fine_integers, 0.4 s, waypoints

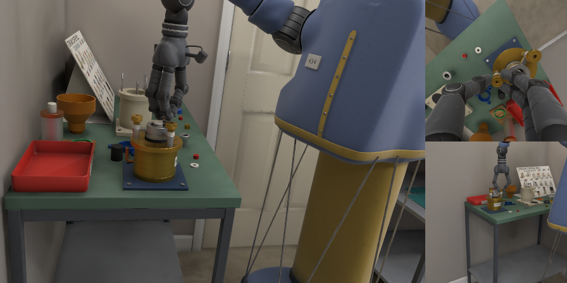R 626 -50 162, -1 0 -100, 85 53 -1, 16, tips 0 -20 178, 15 18 178, -15 19 179. Camera 1015 742 400, -53 -78 -33, -85 52 13
62604,-5018,16221,-15168,-27445,115,1589,0,-2014,17756,1517,1784,17836,-1517,1866,17900

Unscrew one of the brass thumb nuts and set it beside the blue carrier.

62588,-5002,16222,-9007,-30035,116,52,0,-1286,17499,1517,1300,17730,-1517,1305,17685
